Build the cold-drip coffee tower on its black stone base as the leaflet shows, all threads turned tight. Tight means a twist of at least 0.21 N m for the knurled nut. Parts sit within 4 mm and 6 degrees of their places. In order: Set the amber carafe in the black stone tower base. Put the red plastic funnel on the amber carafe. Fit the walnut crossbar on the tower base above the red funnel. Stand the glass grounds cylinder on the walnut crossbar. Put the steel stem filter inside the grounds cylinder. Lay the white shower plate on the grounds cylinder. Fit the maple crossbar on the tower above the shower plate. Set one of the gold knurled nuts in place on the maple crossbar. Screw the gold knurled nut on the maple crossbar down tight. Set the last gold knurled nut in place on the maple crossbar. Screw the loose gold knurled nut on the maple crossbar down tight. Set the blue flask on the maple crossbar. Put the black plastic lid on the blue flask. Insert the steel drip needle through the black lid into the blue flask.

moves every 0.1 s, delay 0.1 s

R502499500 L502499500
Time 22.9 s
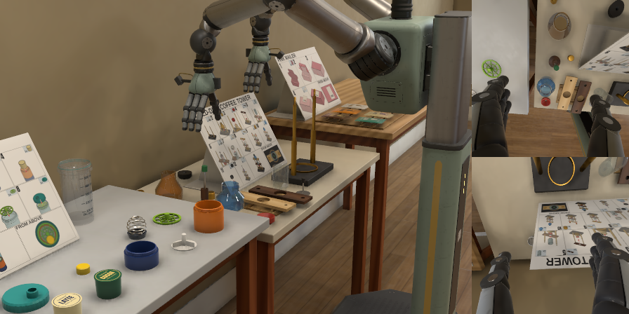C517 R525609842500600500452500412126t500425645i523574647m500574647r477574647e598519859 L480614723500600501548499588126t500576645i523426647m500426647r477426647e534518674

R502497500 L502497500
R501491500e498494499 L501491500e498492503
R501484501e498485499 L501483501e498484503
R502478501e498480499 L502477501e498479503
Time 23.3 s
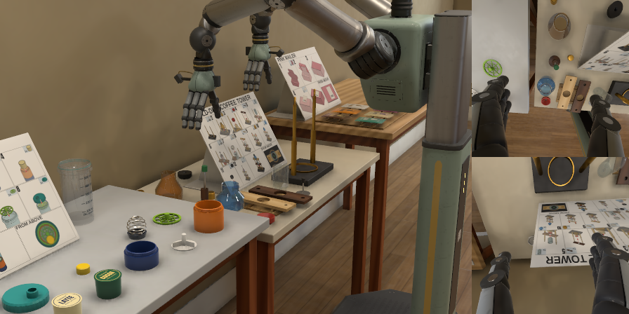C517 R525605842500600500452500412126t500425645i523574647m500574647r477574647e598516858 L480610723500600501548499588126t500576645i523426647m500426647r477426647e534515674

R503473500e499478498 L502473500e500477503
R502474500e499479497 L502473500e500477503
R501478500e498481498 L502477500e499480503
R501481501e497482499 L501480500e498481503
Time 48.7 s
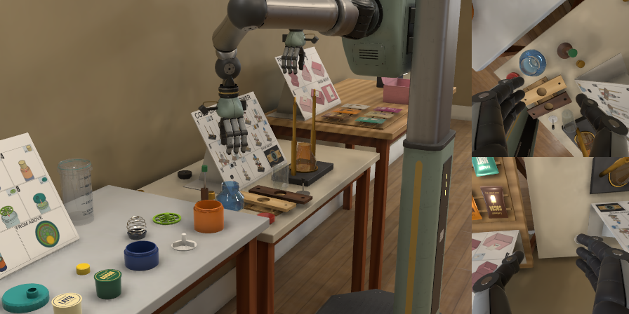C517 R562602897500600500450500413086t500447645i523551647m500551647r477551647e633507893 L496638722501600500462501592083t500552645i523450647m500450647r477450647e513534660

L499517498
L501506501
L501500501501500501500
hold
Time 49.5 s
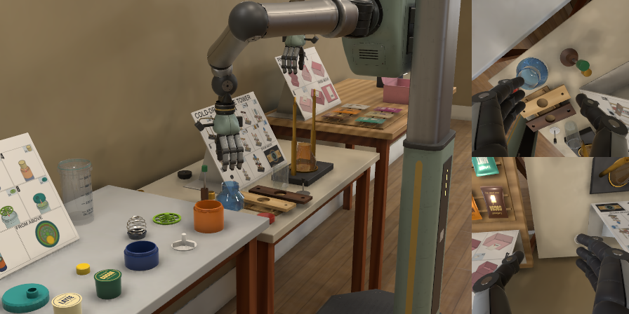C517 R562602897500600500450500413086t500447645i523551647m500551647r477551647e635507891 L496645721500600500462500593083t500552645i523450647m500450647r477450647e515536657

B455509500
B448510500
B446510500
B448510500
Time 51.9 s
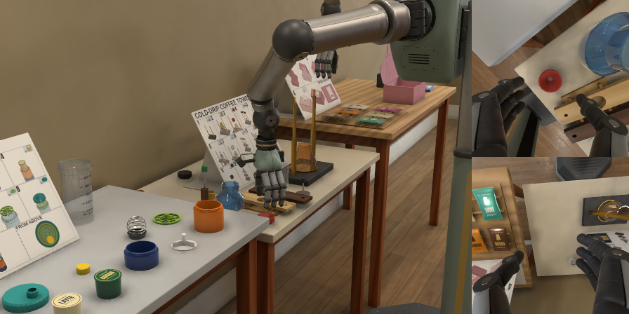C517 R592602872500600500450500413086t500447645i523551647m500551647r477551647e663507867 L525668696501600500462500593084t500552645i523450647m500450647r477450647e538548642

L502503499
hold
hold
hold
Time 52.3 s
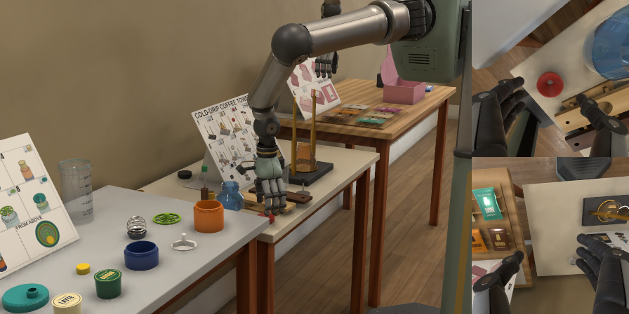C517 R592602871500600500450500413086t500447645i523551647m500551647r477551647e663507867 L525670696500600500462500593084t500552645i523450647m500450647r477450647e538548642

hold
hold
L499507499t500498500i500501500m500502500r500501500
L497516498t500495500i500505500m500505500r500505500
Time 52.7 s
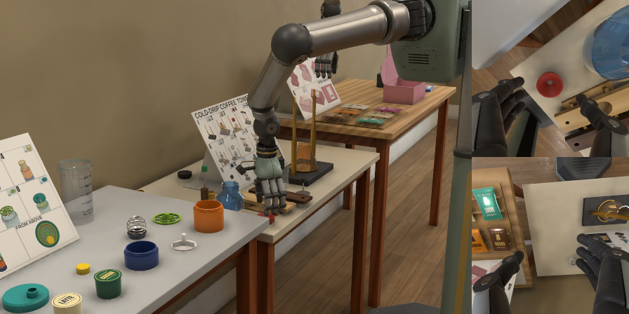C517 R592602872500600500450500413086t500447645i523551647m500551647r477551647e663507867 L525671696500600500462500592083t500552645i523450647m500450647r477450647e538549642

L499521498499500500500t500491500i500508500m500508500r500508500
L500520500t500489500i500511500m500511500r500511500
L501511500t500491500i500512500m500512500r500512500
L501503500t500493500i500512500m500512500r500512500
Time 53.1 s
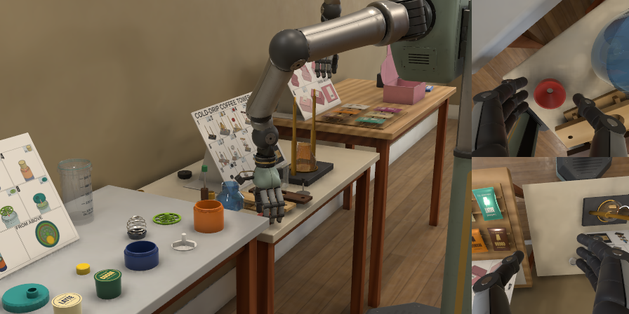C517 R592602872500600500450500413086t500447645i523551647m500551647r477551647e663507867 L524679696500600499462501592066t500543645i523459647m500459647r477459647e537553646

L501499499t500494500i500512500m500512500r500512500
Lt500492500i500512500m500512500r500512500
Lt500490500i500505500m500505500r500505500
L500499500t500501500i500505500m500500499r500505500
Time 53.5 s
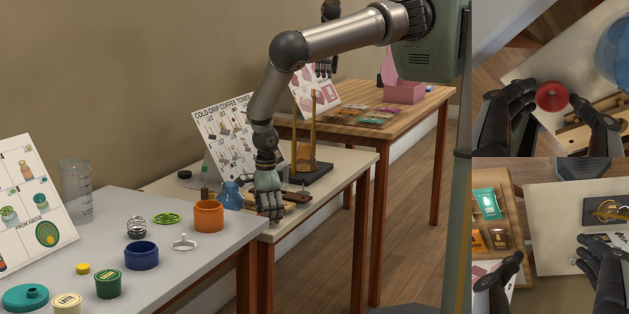C517 R592602871500600500450500413086t500447645i523551647m500551647r477551647e663507867 L524679696500600499462501592050t500538645i523472647m500470647r477473647e537553646

Lt500498500i500501500m500503499r500501500
Lt500494498i500503499m500508498r500503499
Lt500487497i500505498m500510498r500505498
Lt500486497m500510498r500505498
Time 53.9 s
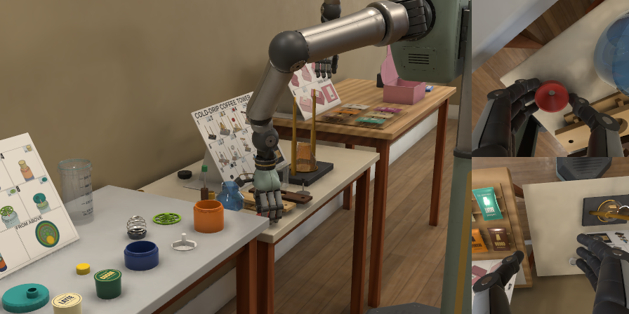C517 R592602872500600500450500413086t500447645i523551647m500551647r477551647e663507867 L524679696500600499462501592049t500536645i523475646m500469647r477475646e537553646

Li500505499m500512498r500505499
Lm500513498
hold
hold
L501485500e500490496
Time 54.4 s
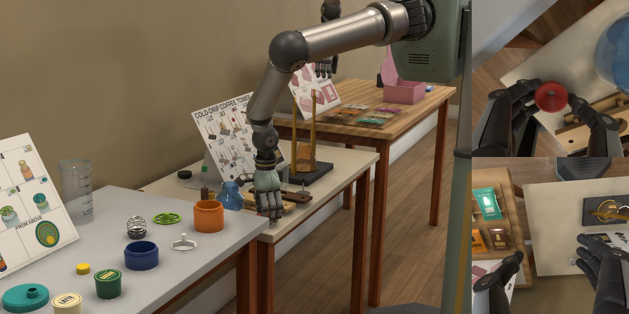C517 R592602872500600500450500413086t500447645i523551647m500551647r477551647e663507867 L524679696500600499462501592048t500535644i523477646m500469647r477478646e537553646

L501469501e501483492
L503455507e502479490
L507448514e501479493
L510447525e496480503
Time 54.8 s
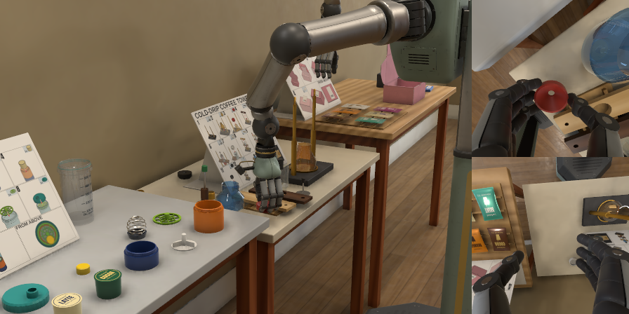C517 R592602871500600500450500413086t500447645i523551647m500551647r477551647e663507867 L525665698500600500462500592048t500535644i523477646m500469647r477478646e538544641

L513449534e490481516
L514453539
L515456543
L517459545
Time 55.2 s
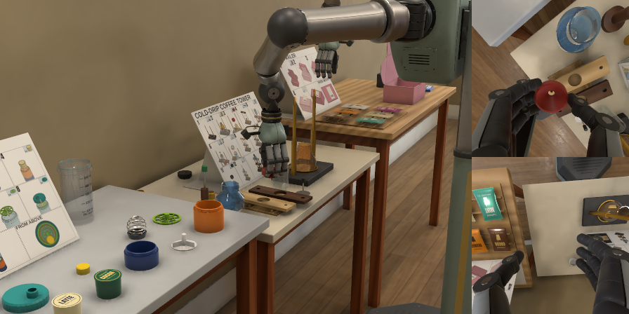C517 R592602872500600500450500413086t500447645i523551647m500551647r477551647e663507867 L530643713500600500462500592048t500535644i523477646m500469647r477478646e534537650

L517461545e486478543
L517462546500499500500e489468549
L518463547e494460554
L518464548e498463552
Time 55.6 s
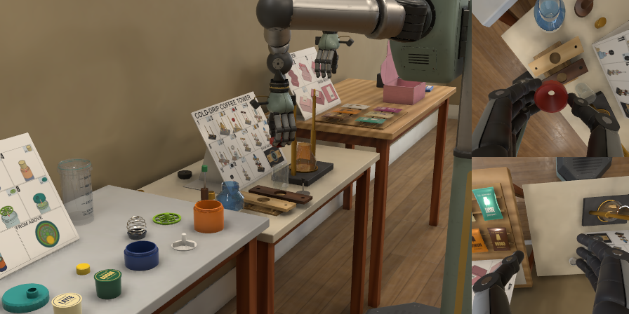C517 R592602872500600500450500413086t500447645i523551647m500551647r477551647e663507867 L538626734500600500461500592048t500535644i523477646m500469647r477478646e529523670

L518465548500500500500e504463553
L518466549e507468551
L518467549500500500500e510476550
L518468549e515474549
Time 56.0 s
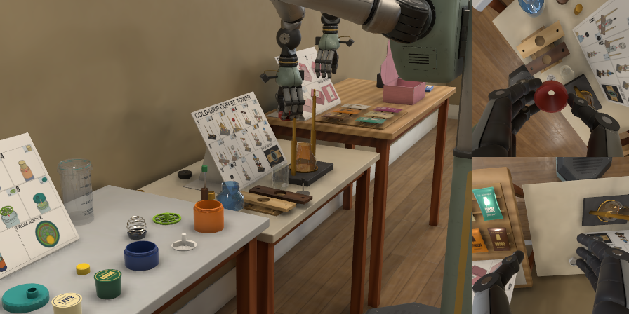C517 R592602872500600500450500413086t500447645i523551647m500551647r477551647e663507867 L546611756500600499461501592048t500535644i523477646m500469647r477478646e532509693

L518470550e520473548
L519473552e521481548
L520477552
L520483554
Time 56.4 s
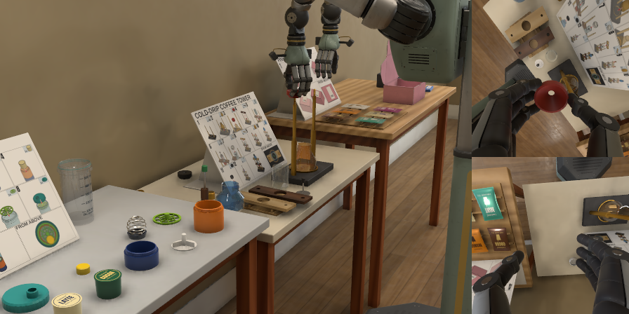C517 R592602872500600500450500413086t500447645i523551647m500551647r477551647e663507867 L554598779500600499462501592048t500535644i523477646m500469647r477478646e541500714

L520492554
L518508548
L514524538
L508542524501500501500
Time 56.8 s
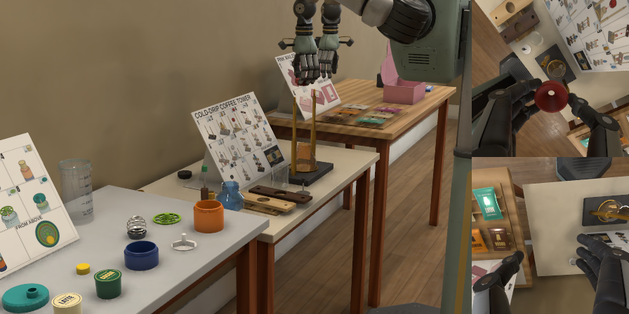C517 R592602872500600500450500413086t500447645i523551647m500551647r477551647e663507867 L562598802501600498462502592048t500535644i523477646m500469647r477478646e551504734

L504555511
L501561502
L500561499
L501560498
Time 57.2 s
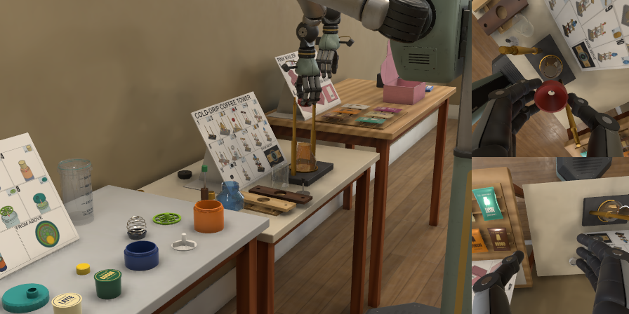C517 R592602872500600500450500413086t500447645i523551647m500551647r477551647e663507867 L564623807500600499462501592048t500535644i523478646m500469647r477478646e551521742

L501556498
L500544498
L500528498
L500513498
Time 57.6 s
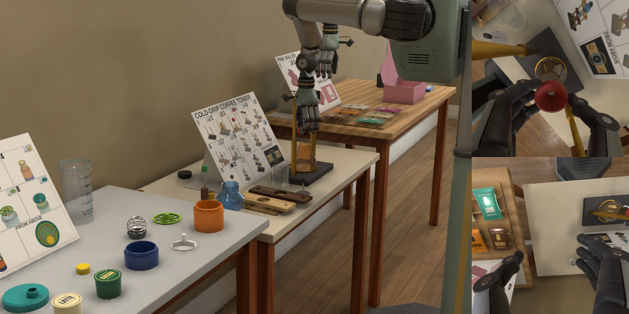C517 R592602872500600500450500413086t500447645i523551647m500551647r477551647e663507867 L564645807500600499461501592048t500535644i523478646m500469647r477478646e552534745

hold
L500499498
hold
hold
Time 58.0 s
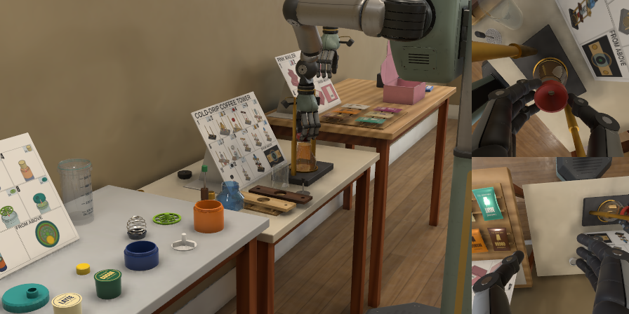C517 R592602872500600500450500413086t500447645i523551647m500551647r477551647e663507867 L564647807500600499461501592048t500535644i523478646m500469647r477478646e552535745

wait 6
L500500498499500500500
L500502497498500499500
L500503497
L500504497499500500500
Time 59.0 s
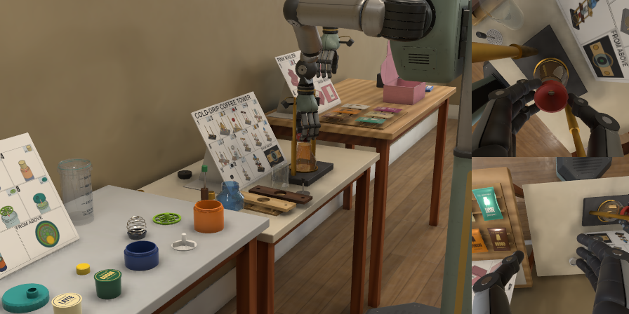C517 R592602872500600500450500413086t500447645i523551647m500551647r477551647e663507867 L564648806501600497461503592048t500535644i523478646m500469647r477478646e552536746

L501505498
L501505498
L500505498e499512500
L500505499e500513498
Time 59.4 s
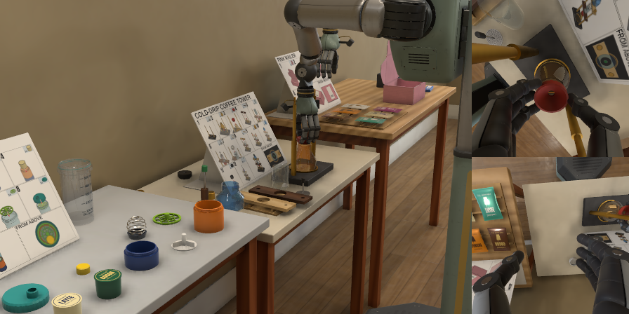C517 R592602872500600500450500413086t500447645i523551647m500551647r477551647e663507867 L564650806501600497461503592048t500535644i523478646m500469647r477478646e553538746

L500505499e501510501
L501504499
L501503498
L501499499
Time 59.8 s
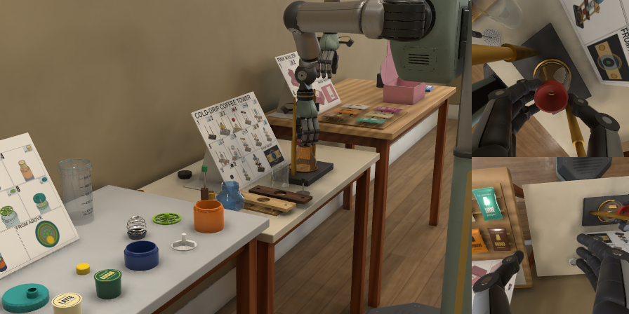C517 R592602872500600500450500413086t500447645i523551647m500551647r477551647e663507867 L564652806501600497461503592048t500535644i523477646m500469647r477478646e552541746

hold
hold
L500499498
hold
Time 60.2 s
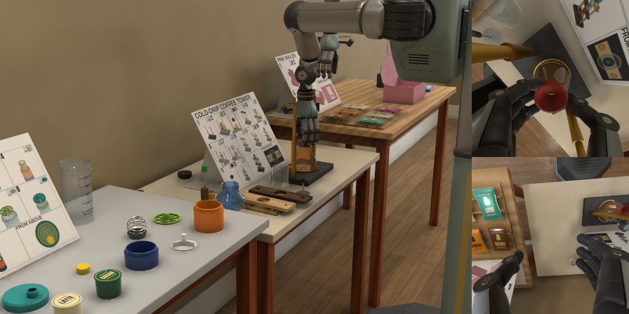C517 R592602872500600500450500413086t500447645i523551647m500551647r477551647e663507867 L564652806501600497461503592048t500535644i523477646m500469647r477478646e552541746

hold
L501500498t500491499i500503499m500510498r500503499
Lt500497500i500501500m500503500r500501500
Lt500501500i500499500m500499500r500499500
hold
L500499499t500501500i500499500m500499500r500499500
L500498499i500498500m500499500r500498500
L500496499t500503500i500496500m500497500r500496500
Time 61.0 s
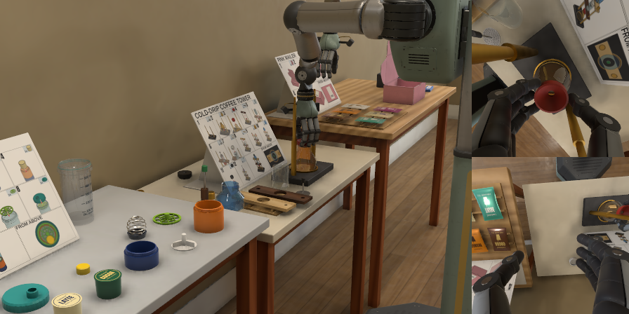C517 R592602872500600500450500413086t500447645i523551647m500551647r477551647e663507867 L564652806501600497461503592052t500537645i523476646m500467647r477476646e552541746

L501492498t500507500i500490500m500493500r500490500
R501499498 L501481498t500509500i500485500m500493499r500485500
L500469499t500506500
L500454499t500502500
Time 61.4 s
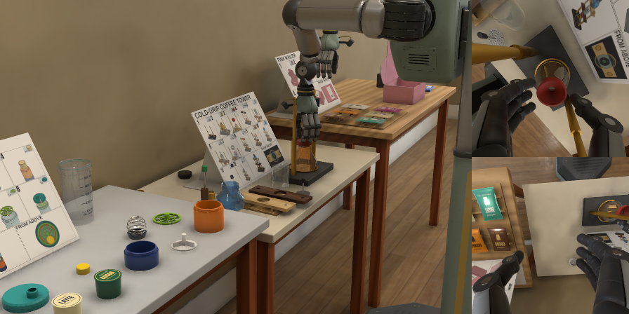C517 R592602872500600500450500413086t500447645i523551647m500551647r477551647e663507867 L564645806500600497461503592065t500544645i523463646m500461647r477464646e551536744

L500443498t500499500m500499500
L500438498t500498500
L500437498i500499501r500499501e505455493
L500439497e509453493
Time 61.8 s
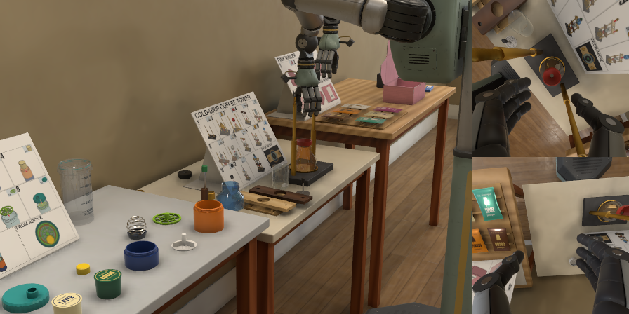C517 R592602872500600500450500413086t500447645i523551647m500551647r477551647e663507867 L564618806500600497461503592065t500543645i523460646m500460647r477461646e550518740

L499441494500502499500e510453489
L493452481500507499500t500499500e503459480
L486466467500512500500e493468469
L481483453500517499500e484479460
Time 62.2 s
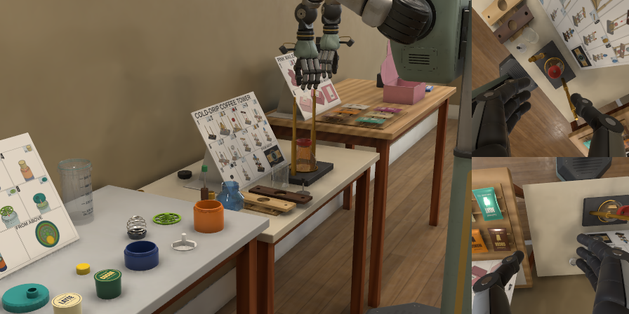C517 R592602872500600500450500413086t500447645i523551647m500551647r477551647e663507867 L561597799500600498471502596065t500542645i523460647m500460647r477460647e550499730

L477496444500522499500
L476506441500523499500e476499450
L477512443500523499500
L478518444500523499500
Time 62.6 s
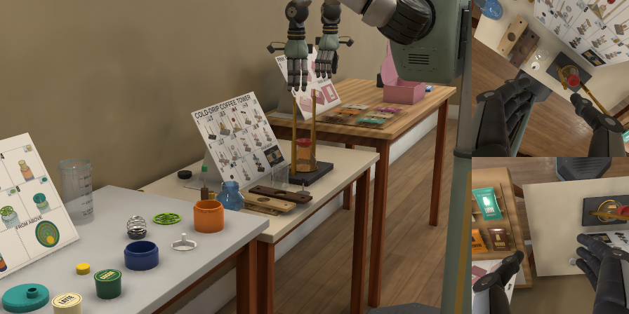C517 R592602872500600500450500413086t500447645i523551647m500551647r477551647e663507867 L550599774500600498505501600064t500542645i523460647m500460647r477460647e541497707

L479522445500522500500
L480528448500520500500
L480533451500519499500
L482540456501518499500e485532463
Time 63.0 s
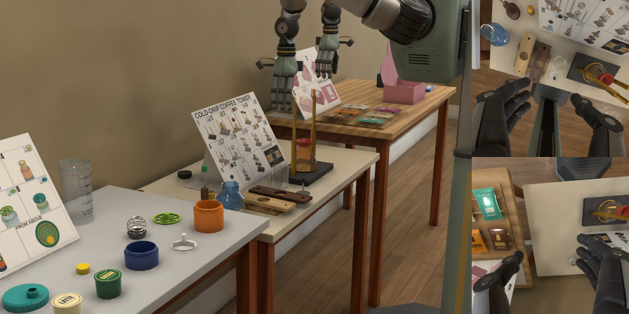C517 R592602872500600500450500413086t500447645i523551647m500551647r477551647e663507867 L540612752500600499536501593064t500542645i523460647m500460647r477460647e534502688

L486546462501515500500e485541469
L489553470500512500500e486548478
L492557478500509500500e488556484
L496558487500505500500e492553496
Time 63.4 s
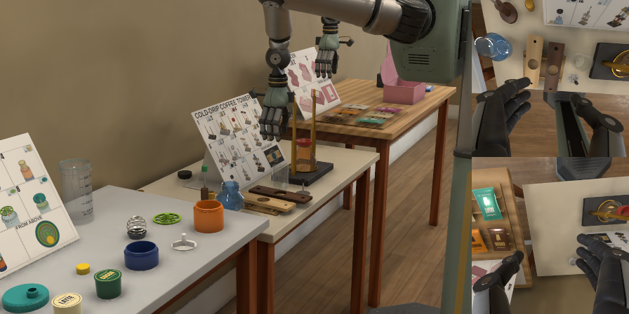C517 R592602872500600500450500413086t500447645i523551647m500551647r477551647e663507867 L535634739501600500553500585064t500542645i523460647m500460647r477460647e528523676

L499561493e495548506
Re498500500 L500559498501501501500e498547507
L501556500e500544509
L502543500
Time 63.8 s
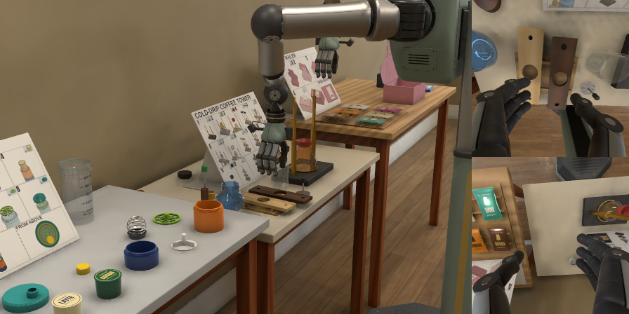C517 R592602872500600500450500413086t500447645i523551647m500551647r477551647e663507867 L534661737501600500555500584064t500542645i523460647m500460647r477460647e527544679

L502528500
L500513499
L501503499500500500500
L501499500
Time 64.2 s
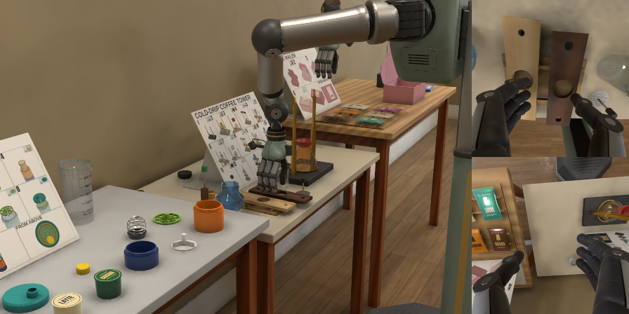C517 R592602872500600500450500413086t500447645i523551647m500551647r477551647e663507867 L534669737501600500555500584064t500542645i523460647m500460647r477460647e527549680

hold
hold
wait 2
L501501499t500496500i500503500m500503500r500504500
L501503499t500493500i500507500m500507500r500507500
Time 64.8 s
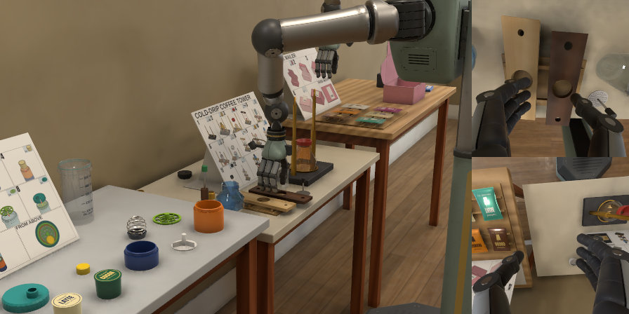C517 R592602872500600500450500413086t500447645i523551647m500551647r477551647e663507867 L534669737501600500554500584064t500542645i523460647m500460647r477461647e527549681

L501503499t500490500i500510500m500510500r500510500
L501503499t500488500i500512500m500512500r500511500
L501503499500499501500t500488500i500512500m500512500r500512500
L501503499t500488500i500512500m500512500r500512500
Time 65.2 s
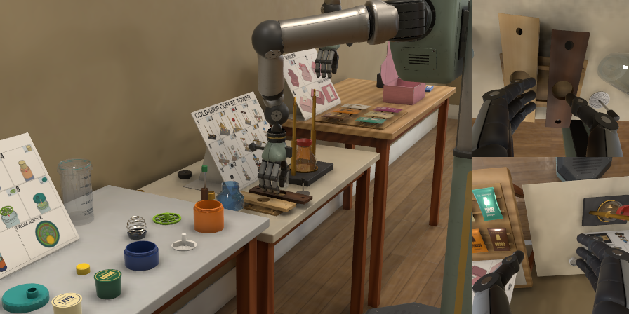C517 R592602872500600500450500413086t500447645i523551647m500551647r477551647e663507867 L535671737500600500554500584041t500531645i523472647m500472647r477472647e528550681

L501503499t500493500i500506500m500505500r500506500
L501503499t500495500i500506500m500505500r500505500
L501503499t500499500i500502500m500501500
L500505499t500495499i500504499m500504499r500504499
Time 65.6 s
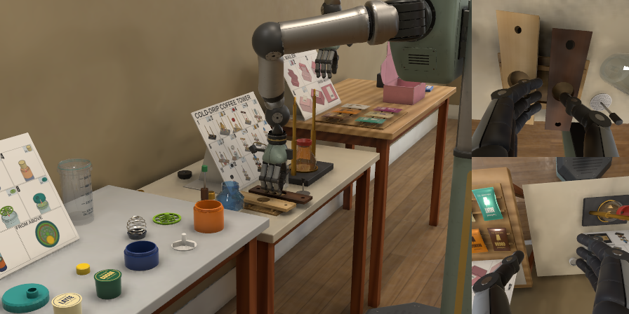C517 R592602872500600500450500413086t500447645i523551647m500551647r477551647e663507867 L535673737500600500554500584026t500523645i523480647m500479647r477480647e528551682

L500510499t500497500i500501500m500502500r500501500
L501514499t500495499i500503499m500503499r500503499
L501510499t500500501i500499500m500500501r500499500
Li500499500
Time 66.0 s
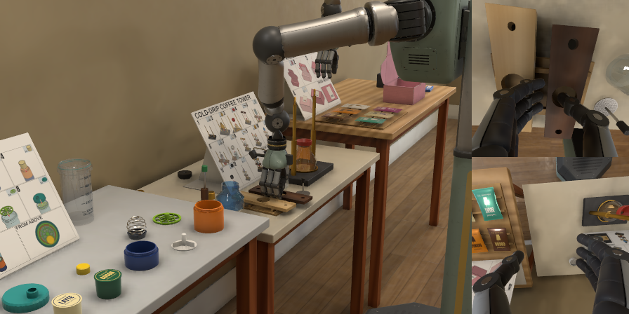C517 R592602872500600500450500413086t500447645i523551647m500551647r477551647e663507867 L535677737500600500554500584020t500520644i523483646m500482646r477482646e528554683

Lt500501500i500497501m500498501r500499500
hold
Lt500498500i500500501m500502500r500501500
Lt500495500i500504500m500505500r500505500
L501501498501500499500
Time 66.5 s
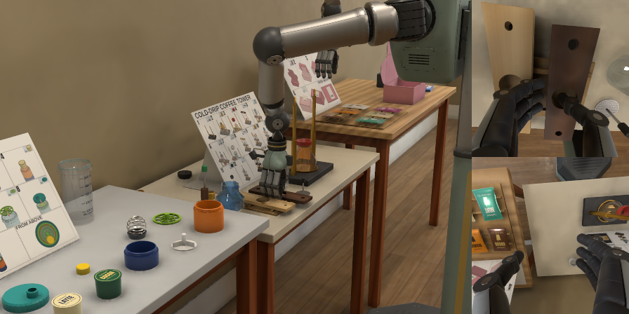C517 R592602872500600500450500413086t500447645i523551647m500551647r477551647e663507867 L535677737500600500554501584019t500520645i523483646m500483647r477482646e528554683

Lt500495500i500504500m500505500r500505500
Lt500495500i500504500m500505500r500505500
Lt500495500i500504501m500505500r500505500
Lt500495500i500504500m500506500r500505500
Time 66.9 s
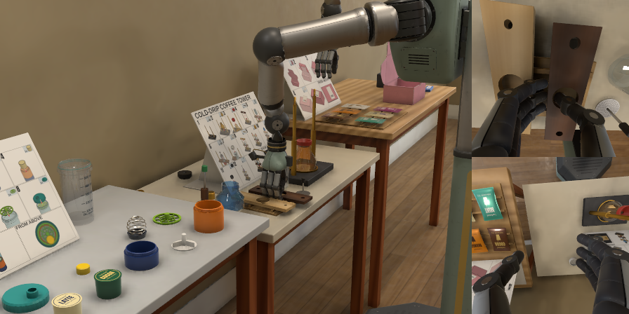C517 R592602872500600500450500413086t500447645i523551647m500551647r477551647e663507867 L535678737500600500554499584008t500514645i523488646m500489647r477488647e528554682

Lt500495500i500505500m500506500r500505500
Lt500500499i500506500m500501500r500502500
Lt500496498i500502499m500503498r500502499
Lt500489495i500504498m500506497r500504498
